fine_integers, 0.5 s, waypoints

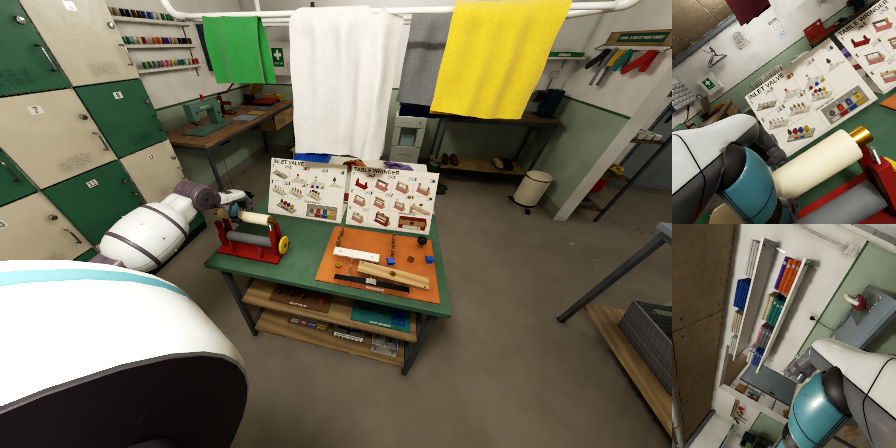R 397 -561 411, 91 39 15, 39 -92 3, 119, tips 21 -14 152, 30 130 154, 6 130 155. L 494 809 188, 19 9 -98, -90 -39 -21, 37, tips 22 -29 153, 30 -86 154, 6 -87 154. Base. Head 37 39. Camera 134 53 749, 62 47 -63, 61 -79 0
39676,-56126,41130,-18411,-4103,-21539,11900,2134,-1356,15192,2994,12956,15361,577,13025,15452,49395,80912,18839,-24766,16155,-1603,3654,2154,-2939,15303,3045,-8582,15425,609,-8683,15437,0,0,0,6534,6788

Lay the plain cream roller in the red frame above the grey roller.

39636,-56186,41091,-18412,-4097,-21536,11900,2125,-1353,15192,2996,12954,15362,572,13023,15453,49329,80945,17301,-24798,16096,-1545,2150,2352,-5260,14694,2999,-7204,15053,619,-7991,15236,-8,-7,1,6512,6789
